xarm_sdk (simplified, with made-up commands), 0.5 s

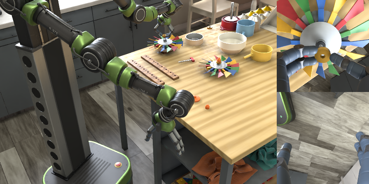R 659 -172 931, 0 0 -100, 100 0 0, 126, tips 0 -75 146, 12 74 147, -12 74 147. L 163 764 903, -1 0 -100, -96 -26 1, 22, tips 0 21 129, 12 -18 131, -12 -18 130. Base. Camera 1101 -972 1810, -46 68 -56, 85 53 -6
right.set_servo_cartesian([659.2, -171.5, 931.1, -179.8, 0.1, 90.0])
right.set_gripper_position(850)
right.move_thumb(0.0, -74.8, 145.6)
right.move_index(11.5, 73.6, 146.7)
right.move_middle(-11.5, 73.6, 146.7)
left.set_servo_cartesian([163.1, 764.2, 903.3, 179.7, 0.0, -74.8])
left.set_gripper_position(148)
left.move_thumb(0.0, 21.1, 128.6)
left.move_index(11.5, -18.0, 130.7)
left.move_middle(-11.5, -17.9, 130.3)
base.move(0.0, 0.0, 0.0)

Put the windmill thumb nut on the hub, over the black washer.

right.set_servo_cartesian([659.1, -171.5, 931.1, -179.8, 0.0, 90.0])
left.set_servo_cartesian([169.4, 760.8, 903.0, 179.7, 0.0, -74.8])
left.set_gripper_position(46)
left.move_thumb(0.0, 16.7, 126.5)
left.move_index(11.5, -13.3, 128.7)
left.move_middle(-11.5, -14.7, 129.2)
